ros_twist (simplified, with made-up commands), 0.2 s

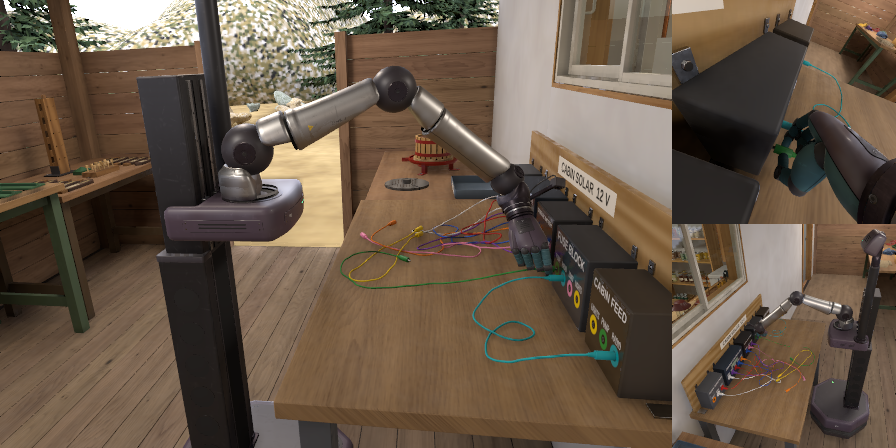R 726 16 845, 34 -2 -94, -6 -100 0, 2, tips 17 34 106, 19 56 109, 6 46 62, -10 43 56, -22 42 51. Base. Camera 429 -1015 1309, -16 93 -32, 99 15 -5

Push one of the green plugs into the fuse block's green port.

twist: {linear: {x: 0.010, y: 0.001, z: -0.001}, angular: {x: 0.00, y: 0.00, z: 0.00}}
gripper: {position: 0.000}
thumb: {thumb_x: 0.008, thumb_y: 0.041, thumb_z: -0.030}
index: {index_x: 0.012, index_y: -0.030, index_z: -0.036}
middle: {middle_x: 0.000, middle_y: -0.005, middle_z: 0.005}
ring: {ring_x: 0.001, ring_y: -0.002, ring_z: 0.007}
little: {little_x: 0.000, little_y: 0.000, little_z: 0.000}
cmd_vel: {linear: {x: 0.000, y: 0.000}, angular: {z: 0.00}}
